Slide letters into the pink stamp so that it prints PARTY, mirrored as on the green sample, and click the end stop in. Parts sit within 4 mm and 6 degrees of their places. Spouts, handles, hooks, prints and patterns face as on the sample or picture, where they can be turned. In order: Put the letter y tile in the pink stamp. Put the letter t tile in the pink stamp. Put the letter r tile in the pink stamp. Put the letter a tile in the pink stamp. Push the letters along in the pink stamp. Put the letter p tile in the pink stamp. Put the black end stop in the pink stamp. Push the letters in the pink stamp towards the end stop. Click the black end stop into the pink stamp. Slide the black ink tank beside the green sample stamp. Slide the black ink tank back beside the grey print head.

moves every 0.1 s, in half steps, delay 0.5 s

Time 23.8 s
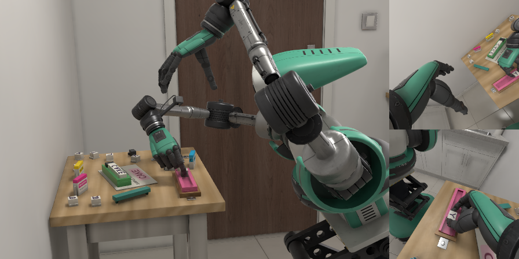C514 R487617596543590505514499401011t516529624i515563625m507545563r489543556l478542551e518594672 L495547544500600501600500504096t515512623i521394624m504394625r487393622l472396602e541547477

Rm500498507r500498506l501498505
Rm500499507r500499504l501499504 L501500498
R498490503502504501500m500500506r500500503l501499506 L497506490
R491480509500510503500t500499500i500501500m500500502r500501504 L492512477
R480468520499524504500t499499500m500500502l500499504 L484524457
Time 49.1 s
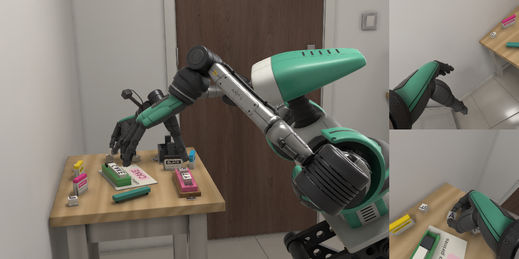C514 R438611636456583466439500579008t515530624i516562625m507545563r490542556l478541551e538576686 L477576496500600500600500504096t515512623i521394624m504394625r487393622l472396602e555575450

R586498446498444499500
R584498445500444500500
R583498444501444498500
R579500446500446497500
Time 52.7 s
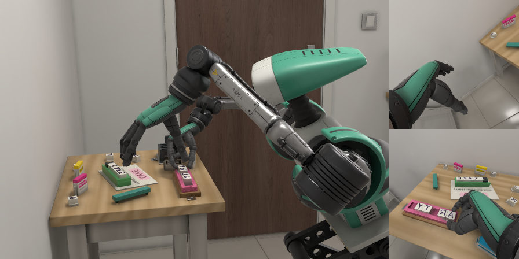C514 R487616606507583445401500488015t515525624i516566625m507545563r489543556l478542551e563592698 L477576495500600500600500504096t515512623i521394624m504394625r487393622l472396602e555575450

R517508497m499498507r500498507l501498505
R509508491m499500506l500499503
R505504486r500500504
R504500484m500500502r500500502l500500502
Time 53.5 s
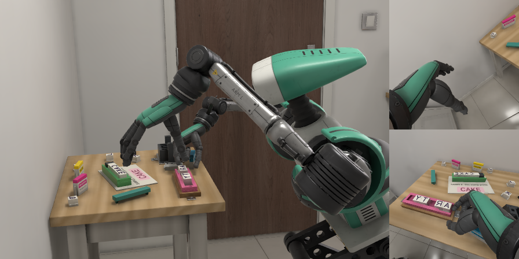C514 R492618608507583445401500488016t515525624i516569625m506543572r490541563l478540556e570596699 L477576496500600500600500504096t515512623i521394624m504394625r487393622l472396602e555575450

R503498482
R502500487l500499501
R501500491
R500496500
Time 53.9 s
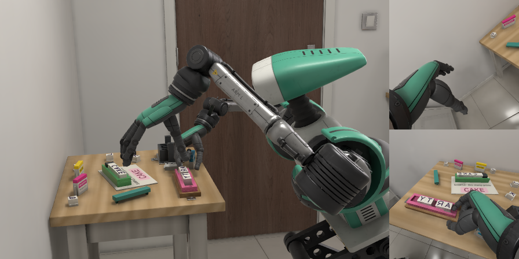C514 R492618605507583445401500488016t515525624i516569625m506543573r490541565l478540558e567595699 L477576496500600500600500504096t515512623i521394624m504394625r487393622l472396602e555575450

R499492509
hold
R500496503l501500500
hold
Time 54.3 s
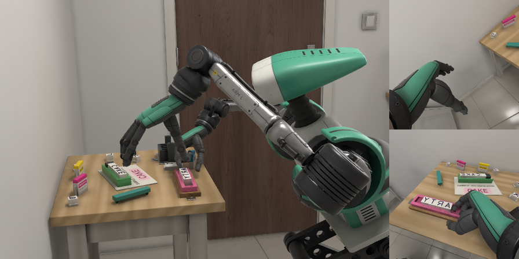C514 R493618602507583445401500488016t515525624i516569625m506543574r490541566l478539560e565593698 L477576496500600500600500504096t515512623i521394624m504394625r487393622l472396602e555575450

hold
R495490496502500501500
R487478493504498501500t500497500i500503500
R471466482507496500500
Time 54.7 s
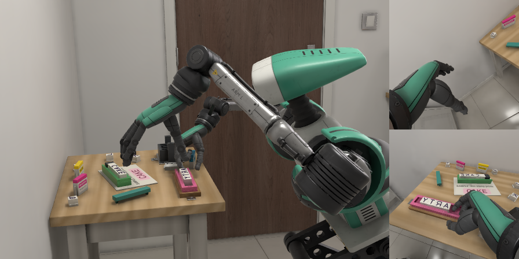C514 R492617603507583445401500488016t515525624i516569625m506543574r490541566l479539560e566594699 L477576496500600500600500504096t515512623i521394624m504394625r487393622l472396602e555575450

R451462469512496501500i499502500e426444476 Le500502500
R431468455516496502500
R417480448519494504500
R410492443519494504500
R406496442518494506500e407448423
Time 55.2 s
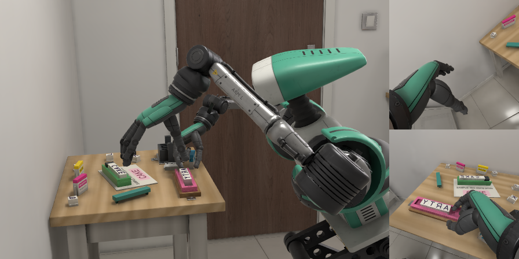C514 R490614602507584447401500487018t515523624i516570626m506543574r490541566l479539560e560590697 L477576496500600500600500504096t515512623i521394624m504394625r487393622l472396602e555575450

R406498442518494506500e418454419
R407498441518494506500e426464415
R407500441518494506500e429476407
R407500441520494507500e435484402
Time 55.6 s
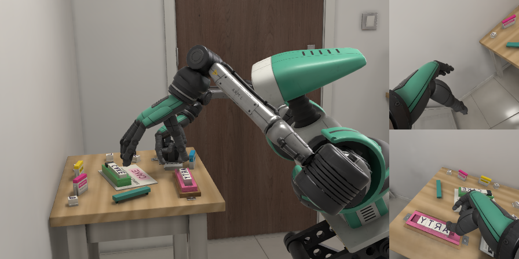C514 R475608593508590458402501482020t515522624i515572626m506543574r490541566l479539560e538576686 L477576496500600500600500504096t515512623i521394624m504394625r487393622l472396602e555575450

R408500443520494507500e442492396
R409500442519494508500e448502391
R409506442517494507500e457508385
R409512445517494507500
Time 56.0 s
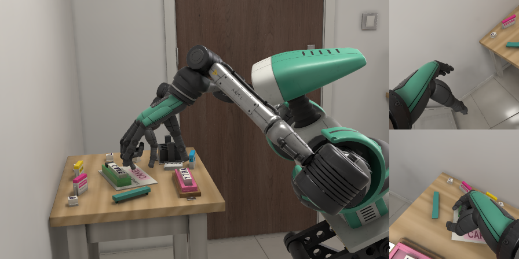C514 R454608580508595471403501478020t515522624i515572626m506543574r490541566l479539560e521567667 L477576496500600500600500504096t515512623i521394624m504394625r487393622l472396602e555575450

R420518450516494509500
R434532458514494508500
R454532472511496505500
R473524486506498505500
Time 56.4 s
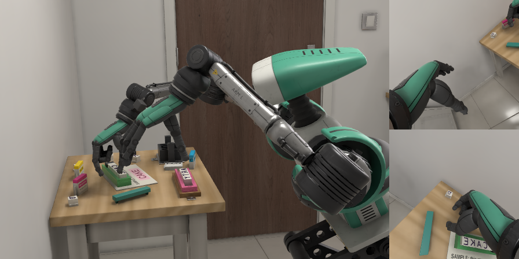C514 R434608568505599486404501473020t515522624i515572626m506543574r490541566l479539560e510567643 L477576496500600500600500504096t515512623i521394624m504394625r487393622l472396602e555575450

R488512496
hold
hold
hold
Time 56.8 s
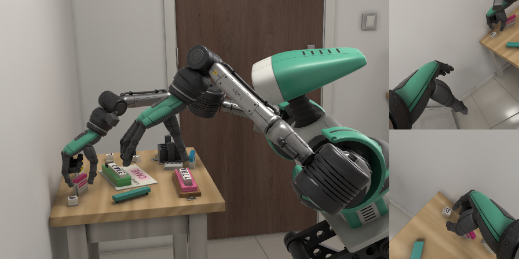C514 R417614558502600499405501468020t515522624i515572626m506543574r490541566l479539560e505574619 L477576495500600500600500504096t515512623i521394624m504394625r487393622l472396602e555575450

R499510502500496500500
R499518502500492500500
R500524500
R500526500t500503500i500497500
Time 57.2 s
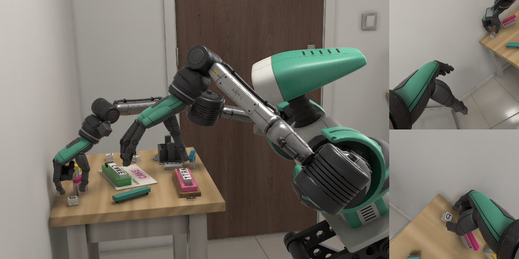C514 R415615558500600500405500468020t515522624i515572626m506543574r490541566l479539560e505575617 L477576496500600500600500504096t515512623i521394624m504394625r487393622l472396602e555575450

R502520501t500505500i500494500
R500510503
Rt500504500i500494500
Rt500503500i500494500
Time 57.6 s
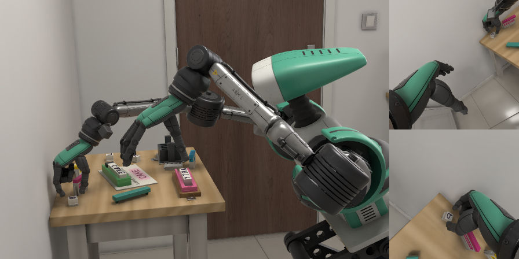C514 R415618558500600500406500465020t515522624i515572626m506543574r490541566l479539560e505577618 L477576496500600500600500504096t515512623i521394624m504394625r487393622l472396602e555575450

Rt500503500i501494500
Rt500502500i501496499
Rt500509498i501490497m500500499r500500498l500500498
R506488502500504500500t501516495i502484494m500500497r500500497
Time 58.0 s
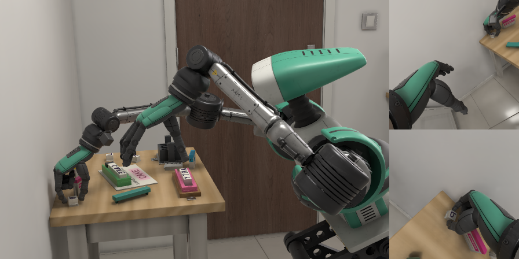C514 R415622558500600500406500465013t515527624i515567626m506543574r490541566l479539560e504578619 L477576496500600500600500504096t515512623i521394624m504394625r487393622l472396602e555575450

R513476509500510500500t502519494i503483494l501500497
R528456523500526500500t502520494i503482494m500500497r500500497l501501497e514450532
R546446536500540500500m500500497r500500497
R564448548500552500500m500500497r500500497l501500498
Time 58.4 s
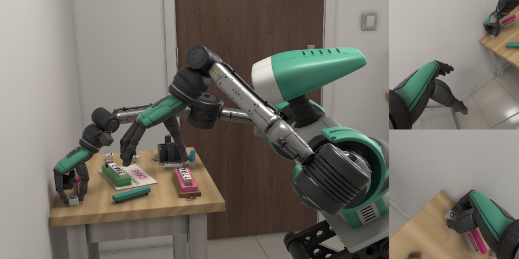C514 R415622558500600500406500465011t515527625i516563626m506543574r490541566l479539559e504578619 L477576496500600500600500504096t515512623i521394624m504394625r487393622l472396602e555575450

R576460559501558498500m500500497r500500497l500500498
R585478566501562498500
R590492570501562498500m500500497r500501497l500500498
R592500571501562498500
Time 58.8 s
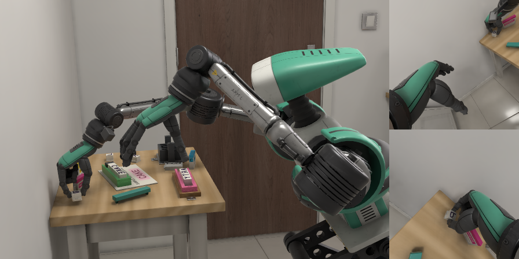C514 R421614562500600500402500482009t515529624i516562626m506543570r490541562l479540556e507569626 L477576495500600500600500504096t515512623i521394624m504394625r487393622l472396602e555575450

R590500570501562498500m500500497r500501498l500501498e524480542
R590498570501562498500e522484538
R591498568501562498500m500501498r500501498e524482532
R593498569501562498500e528480533
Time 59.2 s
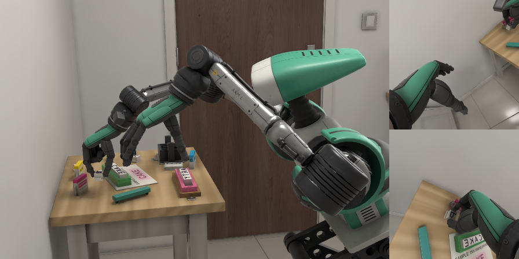C514 R439608576499600499404500526009t515529624i515562626m506543566r490541559l479540553e514557639 L477576496500600500600500504096t515512623i521394624m504394625r487393622l472396602e555575450

R593500569502562497500m500501499r500501499l500501499e527486531
R590504567502564497500e524490532
R585510564501562498500e523496534
R574522555501554498500e515502531
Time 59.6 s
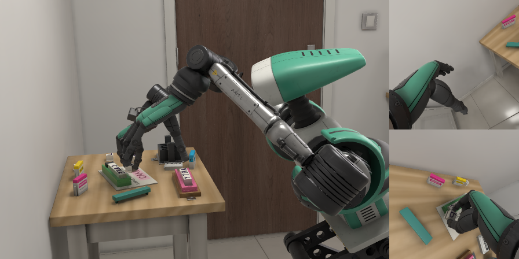C514 R456608589499600499422500562009t515529624i515562626m506543564r490541557l478541552e520552648 L477576496500600500600500504096t515512623i521394624m504394625r487393622l472396602e555575450

R556536543500542497500e507510525
R534532525500526497500
R516524512502514497500
R505512504
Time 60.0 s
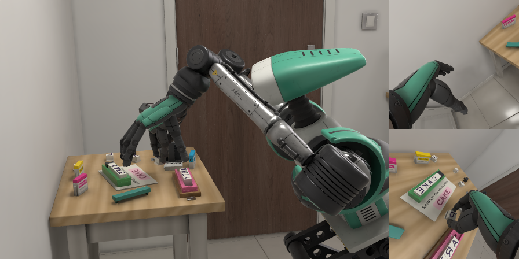C514 R475609603498600499458500591010t515529624i515562626m506545563r490542556l478542551e526550656 L477576496500600500600500504096t515512623i521394624m504394625r487393622l472396602e555575450

hold
hold
hold
hold
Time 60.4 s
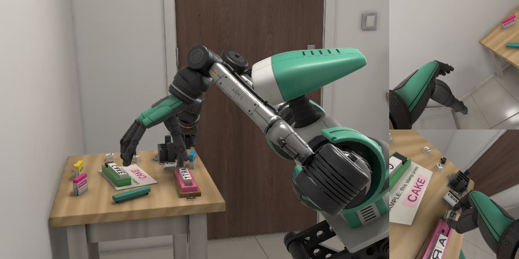C514 R486616611499600500483500599010t515529624i515562626m506545563r490542556l478542551e527552659 L477576496500600500600500504096t515512623i521394624m504394625r487393622l472396602e555575450

R500498497500498500500
R500498493500496500500
R500498490
R501500488
R503500490
R503500492
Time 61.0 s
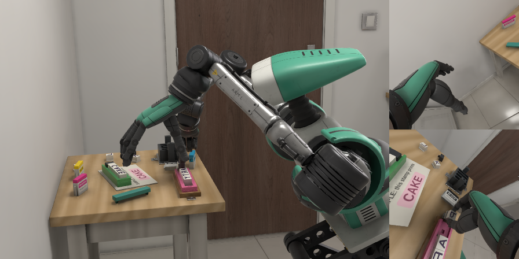C514 R486617611500600500485499599010t515529624i515562626m506545563r490542556l478542551e526552659 L477576496500600500600500504096t515512623i521394624m504394625r487393622l472396602e555575450

hold
hold
hold
R501502491
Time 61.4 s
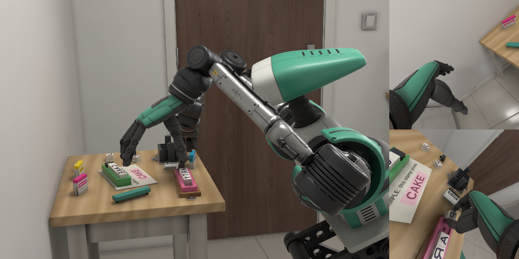C514 R486617609500600500483499599010t515529624i515562626m506545563r490542556l478542551e526552657 L477576496500600500600500504096t515512623i521394624m504394625r487393622l472396602e555575450

R503504482
R505506476
R505506476
R505506476
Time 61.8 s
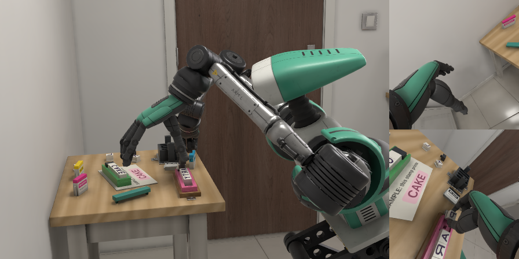C514 R486617608500600500483500599010t515529624i515562626m506545563r490542556l478542551e525552657 L477576496500600500600500504096t515512623i521394624m504394625r487393622l472396602e555575450

R504506481t502513496i502485495
R501504488498500499500t501504499i501495499
R501502496t500499500i500501500
Rt500499500
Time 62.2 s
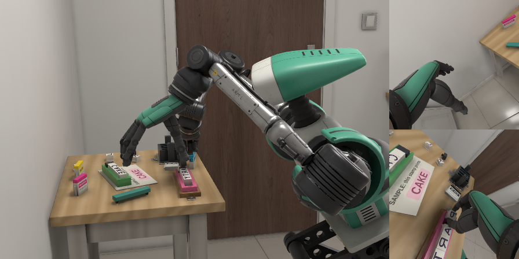C514 R487617604499600501483499599009t515530624i515563626m506545563r490542556l478542551e524551653 L477576496500600500600500504096t515512623i521394624m504394625r487393622l472396602e555575450

Rt500498500i500502500
Rt500498500i500502500
Rt500494500i500506500m500500502r500499501l500499501
Rr500497503
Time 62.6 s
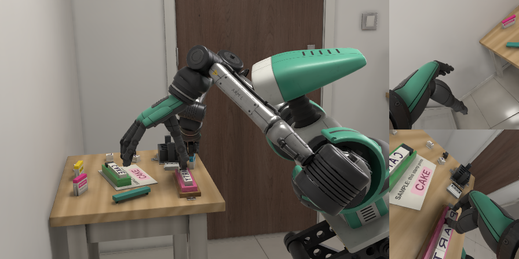C514 R487617601500600500483500599011t515528624i515564626m506545563r490542556l478542551e523551651 L477576496500600500600500504096t515512623i521394624m504394625r487393622l472396602e555575450

Rm500498507r500498506l500499504
R500496503493500500500m500498508
R500490507480500498500i500500499m500499507l501499506
R500488507467500494500t500498500i500502499m500501505r500500502e524512556
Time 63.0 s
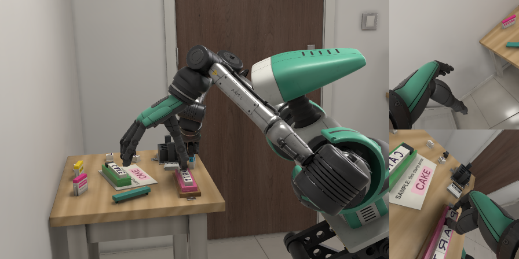C514 R487618601500600500483500599017t515524624i515569626m506545564r490542557l478541551e523551651 L477576496500600500600500504096t515512623i521394624m504394625r487393622l472396602e555575450

R499490504461500492500t500499501i500502500m500500502r500500502l501499504
R500494497463500493500t500499500m500501502r500500502
R504498488472500495500r500500502
R505498479482500497500r500500502
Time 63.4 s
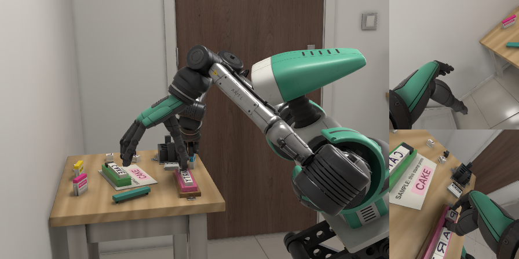C514 R487617601501600493483507598020t515522624i515571626m506543571r490540562l478540555e524552655 L477576495500600500600500504096t515512623i521394624m504394625r487393622l472396602e555575450

R507500470
R505500469
R504500478
R501498488
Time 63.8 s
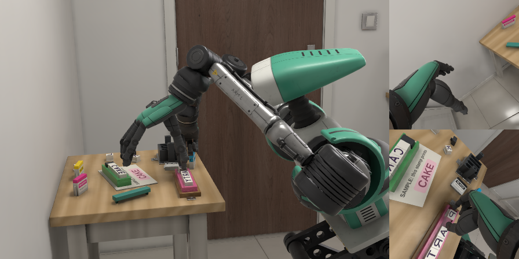C514 R488615600505595468484533593023t515521624i515573626m506543574r490540564l479539559e528557666 L477576496500600500600500504096t515512623i521394624m504394625r487393622l472396602e555575450

hold
R500498503
R500498507
R500496507
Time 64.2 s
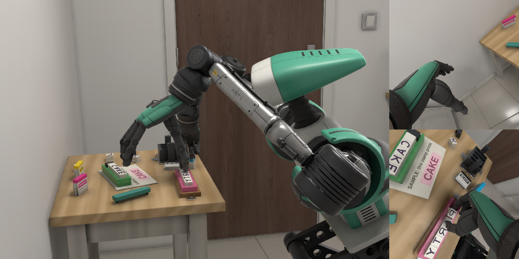C514 R489615594506593465484535592023t515520624i515573626m506544574r490540566l479539559e526556663 L477576495500600500600500504096t515512623i521394624m504394625r487393622l472396602e555575450

hold
R500498503
hold
hold
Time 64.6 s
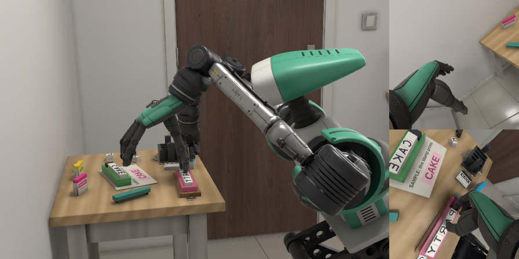C514 R488615594506593465484536592023t515520624i515573626m506544574r490540566l479539559e526556663 L477576496500600500600500504096t515512623i521394624m504394625r487393622l472396602e555575450

R499492502500494500500
R495482506501488498500i500501500
R488470516505474494500e508492503
R482462524509458491500
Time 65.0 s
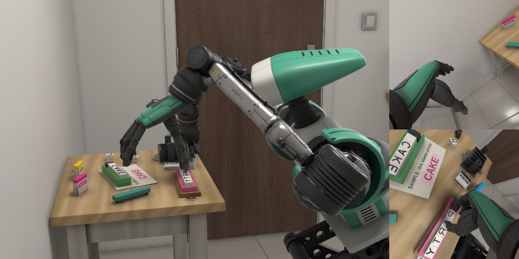C514 R488615595506593465484536592023t515520624i515573626m506544574r490540566l479539559e526556663 L477576496500600500600500504096t515512623i521394624m504394625r487393622l472396602e555575450

R475464531511444491500
R473472537513434489500i500499500
R470482542515432489500
R469490547517432493500e507508515
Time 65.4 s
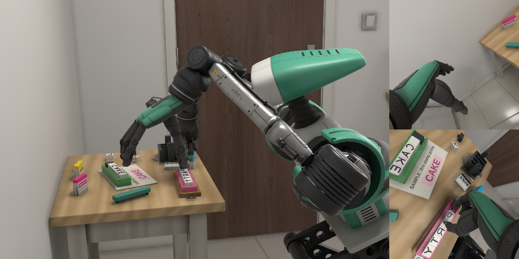C514 R487611597511594467475535590024t515520624i515574626m506544574r490540566l479539559e527556664 L477576496500600500600500504096t515512623i521394624m504394625r487393622l472396602e555575450

R469494547517430497500e512508521
R471498548518428498500e512512524
R472500549517430500500e517516532
R472500549518430503500
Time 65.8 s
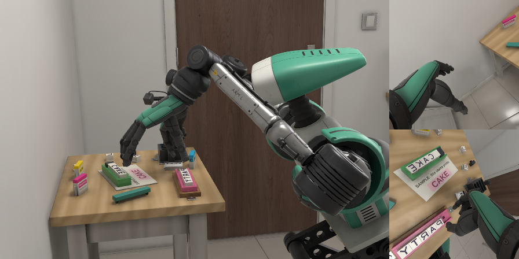C514 R481605607531594489435529570023t515521624i515574626m506544574r490540566l479539559e527557666 L477576496500600500600500504096t515512623i521394624m504394625r487393622l472396602e555575450

R472500549516428504500e520538544
R474502550516428504500e522548548
R474502550516430509500e530554551
R475498551513430512500e540552551
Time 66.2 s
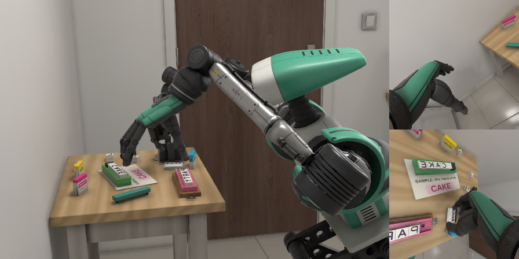C514 R475605617531594515410524536023t515521624i515574626m506544574r490540566l479539559e530560672 L477576496500600500600500504096t515512623i521394624m504394625r487393622l472396602e555575450

R477500552513428512500e548550549
R477498555511428513500e558550549
R477500555509428514500e562550544
R476502557507428515500e562548537
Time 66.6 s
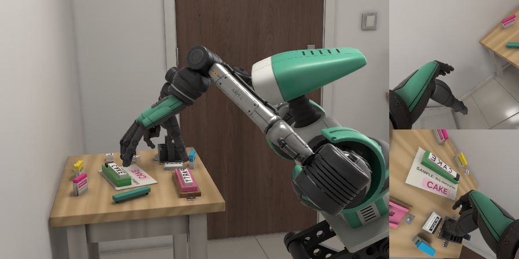C514 R468605629512592538402518487023t515521624i515574626m506544574r490540566l479539559e535569682 L477576496500600500600500504096t515512623i521394624m504394625r487393622l472396602e555575450

R475502559506426516500e558544529
R475506559503426517500
R476512557500426517500
R477520555500426517500
